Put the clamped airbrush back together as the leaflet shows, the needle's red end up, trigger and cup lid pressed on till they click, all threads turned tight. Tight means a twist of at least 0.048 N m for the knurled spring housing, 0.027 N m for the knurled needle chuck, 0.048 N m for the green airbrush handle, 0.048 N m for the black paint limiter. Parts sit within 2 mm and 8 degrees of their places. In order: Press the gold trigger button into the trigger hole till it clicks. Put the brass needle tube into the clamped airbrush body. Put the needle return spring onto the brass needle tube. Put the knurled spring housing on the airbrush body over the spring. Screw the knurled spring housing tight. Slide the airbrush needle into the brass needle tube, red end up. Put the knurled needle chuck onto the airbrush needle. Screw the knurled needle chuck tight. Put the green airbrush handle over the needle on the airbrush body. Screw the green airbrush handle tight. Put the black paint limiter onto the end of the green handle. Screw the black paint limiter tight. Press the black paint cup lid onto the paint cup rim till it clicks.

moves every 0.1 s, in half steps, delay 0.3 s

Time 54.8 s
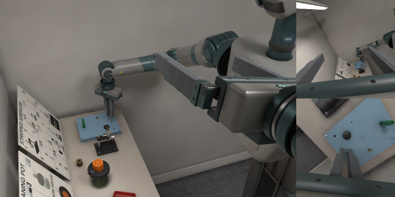C536 R451749557499600500407499537012e534678578 L516559352463516591591524533128e594611269

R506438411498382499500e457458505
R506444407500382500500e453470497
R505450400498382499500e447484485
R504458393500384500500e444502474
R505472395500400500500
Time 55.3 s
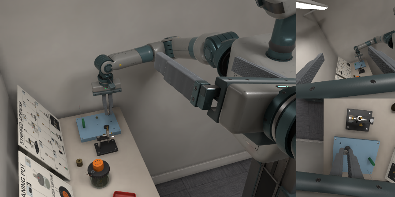C536 R452735541500600500409500458012e527668581 L516559352463516591591524533128e594612269

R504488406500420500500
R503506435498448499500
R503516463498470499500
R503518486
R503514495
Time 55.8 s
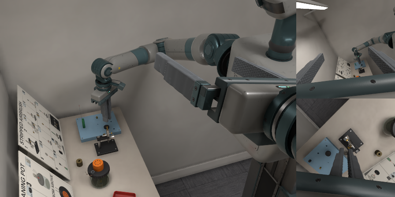C536 R452731521500600500454500411012e517670576 L516559351463516591591524533128e594612269

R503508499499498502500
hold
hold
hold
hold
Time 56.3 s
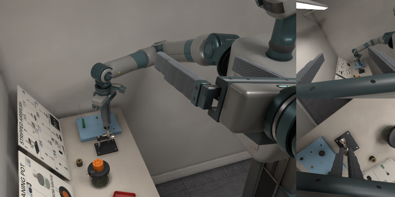C536 R452734519500600499460499409012e517672575 L516559352463516591591524533128e594612269

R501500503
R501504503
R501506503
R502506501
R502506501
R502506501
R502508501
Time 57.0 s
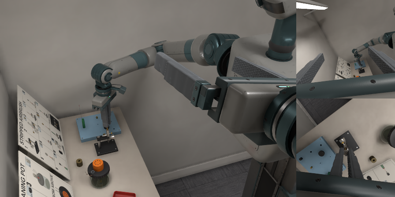C536 R452734519500600499460499409012e517672575 L516559351463516591591524533128e594612269

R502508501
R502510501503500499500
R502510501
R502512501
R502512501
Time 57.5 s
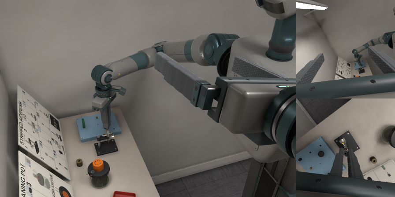C536 R452736519500600500460500409012e517673574 L516559351463516591591524533128e594612269

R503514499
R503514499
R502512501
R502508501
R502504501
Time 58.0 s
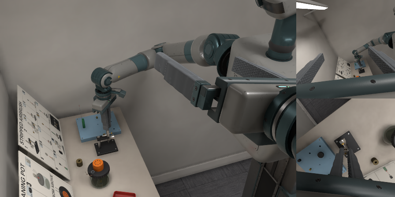C536 R452739519500600501460501409012e517674573 L516559351463516591591524533128e594612269

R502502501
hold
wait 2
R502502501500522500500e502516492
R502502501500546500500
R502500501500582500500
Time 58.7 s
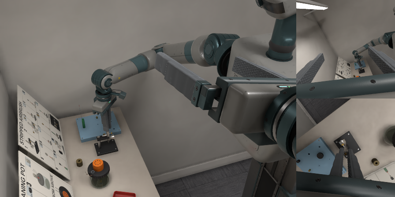C536 R452740519500600501459501409012e518674573 L516559351463516591591524533128e594612269

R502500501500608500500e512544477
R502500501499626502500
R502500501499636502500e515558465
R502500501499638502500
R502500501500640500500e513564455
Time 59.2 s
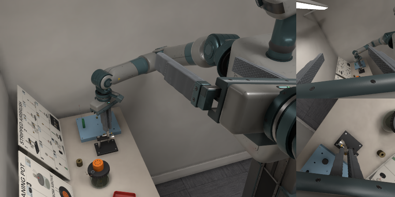C536 R452740519501600501424501435012e519681570 L516559351463516591591524533128e594612269

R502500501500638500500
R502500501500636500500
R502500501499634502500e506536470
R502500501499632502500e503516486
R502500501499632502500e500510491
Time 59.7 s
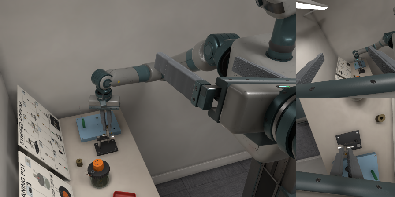C536 R452740519501600501403500525012e522692563 L516559351463516591591524533128e594611269

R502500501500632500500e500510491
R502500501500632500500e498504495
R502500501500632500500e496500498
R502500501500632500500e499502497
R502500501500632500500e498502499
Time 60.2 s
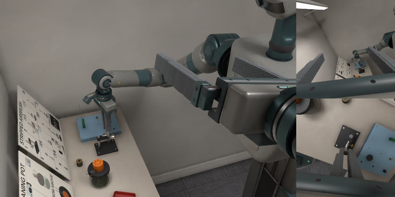C536 R452741519500600500462500592012e523695560 L516559351463516591591524533128e594611269

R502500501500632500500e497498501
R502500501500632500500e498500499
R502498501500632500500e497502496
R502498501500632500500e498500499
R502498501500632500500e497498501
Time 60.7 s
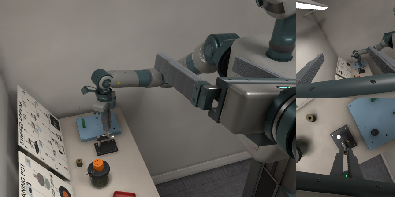C536 R452741519500600500551500586012e523695560 L516559351463516591591524533128e594612269

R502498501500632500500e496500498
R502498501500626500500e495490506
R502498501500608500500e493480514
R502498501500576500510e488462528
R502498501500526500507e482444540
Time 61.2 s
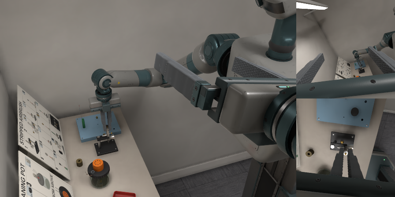C536 R452741519500600500599500512012e523695561 L516559351463516591591524533128e594612269

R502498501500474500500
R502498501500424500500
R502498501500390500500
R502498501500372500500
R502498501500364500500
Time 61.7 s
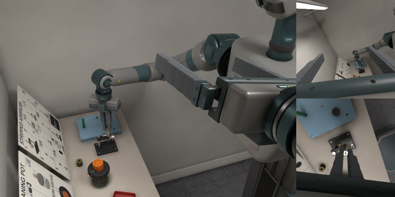C536 R452741519500600500599500483012e521685568 L516559351463516591591524533128e594612269

R503498499500362500500
R502498501500362500500
R502498501498362499500
R502498501498362499500
R502498501498362499500
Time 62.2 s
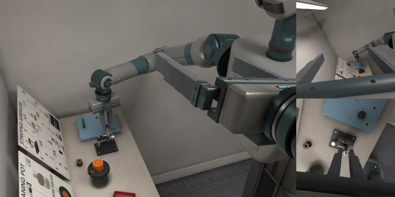C536 R452741519500600501575499566019e517675573 L516559351463516591591524533128e594612269

R502498501499362502500
R502498501497362501500
R504498502500362500500
R503498499500362500500
R502498501500360500500
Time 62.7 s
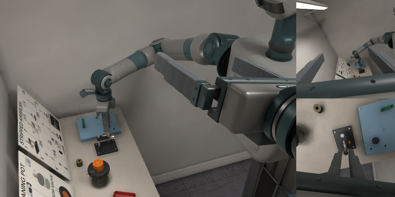C536 R452741519500600501488499599019e515667576 L516559351463516591591524533128e594612269

R502498501498360499500
R502498501498360499500
R502498501500362500500
R502498501500362500500
R503498499500362500500
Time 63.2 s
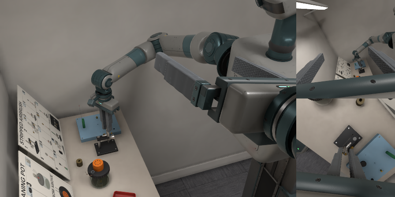C536 R452741519500600501411500546019e513662577 L516559351463516591591524533128e594612269

R502498501500362500500
R502498501500362500500
R502498501500362500500
R503500499500360500500
R503498499500368500500
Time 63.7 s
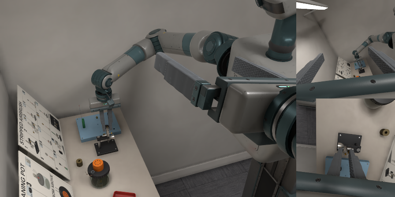C536 R452741519500600500411500453019e512658578 L516559351463516591591524533128e594612269

R502498501500386500500
R502498501501414498500
R502498501500448500500
R502498501500474500500
hold
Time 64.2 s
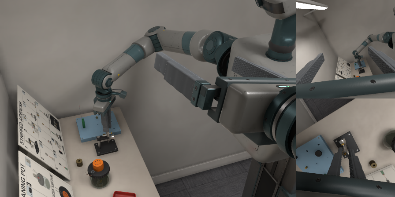C536 R452741519500600500481500402019e511656578 L516559351463516591591524533128e594612269

hold
hold
R502498501500522500481
R502498501500546500500
R503500499500582500500
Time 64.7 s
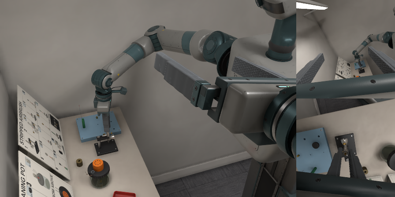C536 R452741519500600500498500400019e511656578 L516559351463516591591524533128e594612269

R503500499500608500500
R503500499500626500500
R502500501500634500500
R502500501500638500500e505524494
R502500501500638500500
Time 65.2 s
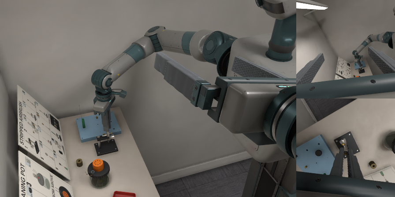C536 R452741519500600501454501411011e511657578 L516559351463516591591524533128e594612269

R502500501500640500500
R502500501500640500500
R502500501500640500500
R502500501500638500500
R502500501500638500500
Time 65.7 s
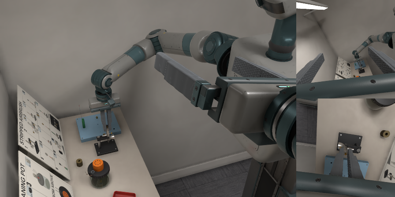C536 R452741519501600500401501487011e513661577 L516559351463516591591524533128e594612269

R502500501502638501500
R502500501502638501500
R502498501500638500500
R503500499500640500500e510534489
R503500499500640500500
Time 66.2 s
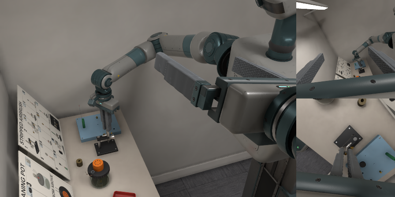C536 R452741519500600500433500574011e514664577 L516559351463516591591524533128e594612269

R502498501502640501500
R502498501500638500500
R502498501500638500500
R502500501500638500500e512544481
R502498501502638501500
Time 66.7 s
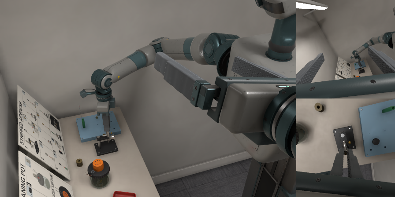C536 R452741519500600500523500597011e516670575 L516559352463516591591524533128e594612269

R502498501502640501500
R502498501500640500500
R502498501500636500500
R502498501500618500500
R502498501500590500510e509542473
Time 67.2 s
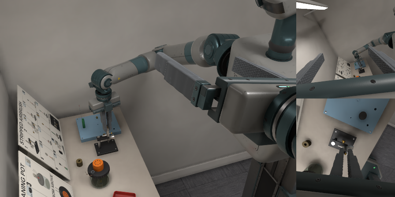C536 R452741519500600500593499536011e519679571 L516559351463516591591524533128e594612269

R502498501500538500508
R503500499500484500500
R503500499500432500500
R502500501500394500500
R502498501500374500500
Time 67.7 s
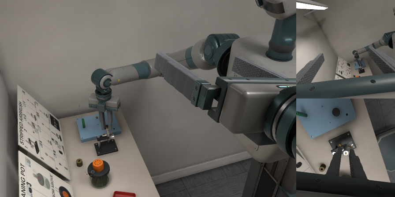C536 R452741519501600500597500474019e521685568 L516559351463516591591524533128e594611269

R502498501500366500500
R502498501500362500500
R502498501500362500500
R502498501498362499500
R502498501498362499500
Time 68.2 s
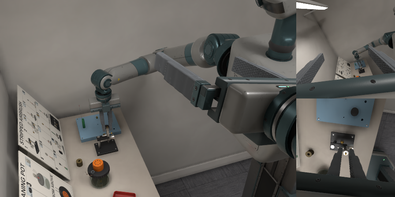C536 R452741519501600501588499547019e518676573 L516559351463516591591524533128e594612269

R503498499498362499500
R502498501497362501500
R502498501497362501500
R502498501498360499500
R503498499500360500500
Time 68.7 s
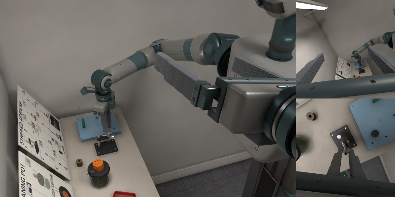C536 R452741519501600501512499599019e515668575 L516559351463516591591524533128e594612269

R502498501500362500500
R503498499500362500500
R502498501500362500500
R502498501498360499500
R502498501498360499500
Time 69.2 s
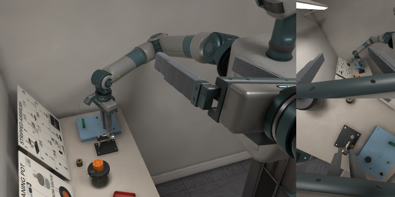C536 R452741519500600501425500566019e513662577 L516559351463516591591524533128e594612269

R502498501498362499500
R502498501500362500500
R502498501500362500500
R502498501500362500500
R503498499500362500500
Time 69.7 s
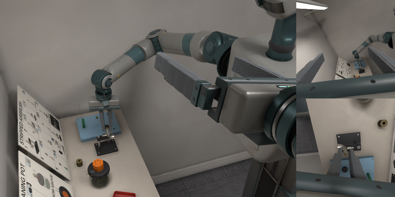C536 R452741519500600500403500475019e512659578 L516559351463516591591524533128e594612269

R503498499500364500500
R503498499500382500500
R502498501500406500500
R502498501500442500500
R502498501500470500500
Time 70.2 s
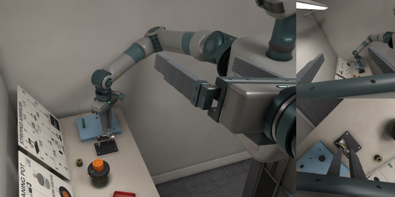C536 R452741519500600500465500406019e511656578 L516559351463516591591524533128e594612269

hold
R502498501
hold
hold
R502498501500522500481
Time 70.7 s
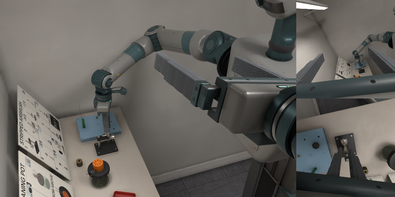C536 R452741519500600500498500400019e511655578 L516559351463516591591524533128e594612269

R502498501500546500500
R503498499500580500500
R503500499500608500500e504520496
R503500499500626500500
R503500499500636500500
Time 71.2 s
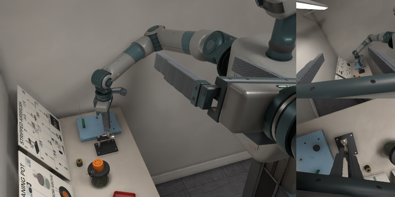C536 R452741519500600500477500403011e511656578 L516559352463516591591524533128e594612269

R503500499500638500500
R503500499500638500500
R502500501500638500500
R502500501500638500500
R502500501500640500500
